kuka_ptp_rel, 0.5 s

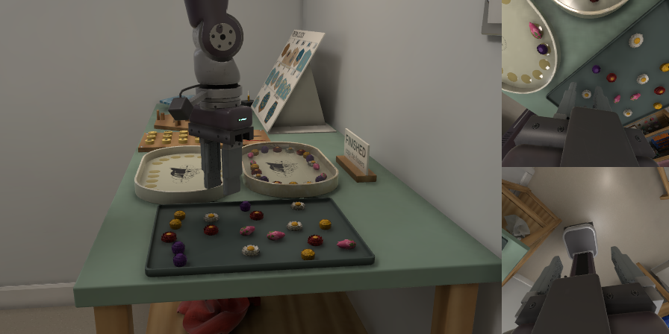R joints -17 10 23 123 0 24 17, 334 -106 234, 0 0 -100, 0 -100 0, 94. L joints 44 45 33 88 -2 14 30, 329 455 56, 0 1 -100, 95 -30 0, 34. Torso joints 819. Base. Camera 708 -193 304, -43 86 -28, 89 45 -1

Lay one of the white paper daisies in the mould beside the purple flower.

R: PTP_REL {A1 -0.14, A2 -0.06, A3 0.00, A4 0.05, A5 -0.08, A6 0.00, A7 0.21}
L: PTP_REL {A1 -16.39, A2 2.65, A3 -1.85, A4 -3.74, A5 0.08, A6 2.99, A7 10.05}
